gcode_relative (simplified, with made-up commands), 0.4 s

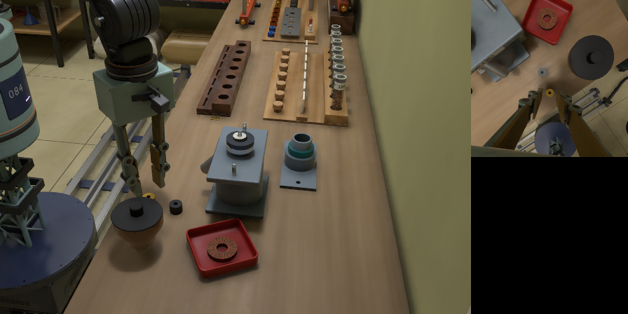R 648 -368 60, 0 0 -100, -68 -73 -1, 40. Camera 940 -1075 637, -13 81 -57, 99 16 1

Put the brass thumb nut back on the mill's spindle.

G91 G1 X-1.0 Y-0.2 Z-20.0
